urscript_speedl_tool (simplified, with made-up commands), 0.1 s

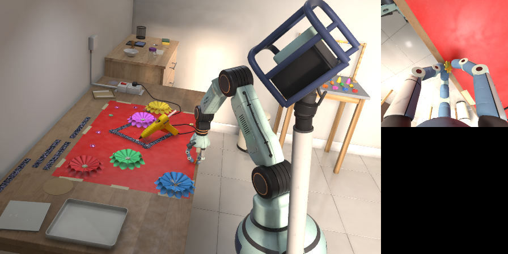R 155 955 1533, 1 100 0, -41 1 91, 12, tips 0 -9 146, 21 12 147, -7 4 147. Base. Camera 1722, 6 45 89, 99 -13 0

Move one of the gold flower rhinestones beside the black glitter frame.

speedl(in_tool([0.012, 0.008, -0.001, 0.00, 0.00, 0.00]), a=5)
rq_move(236)
set_thumb([0.000, 0.000, 0.000])
set_index([0.000, 0.000, 0.000])
set_middle([0.000, 0.000, 0.000])
set_base([0.000, 0.000, 0.00])
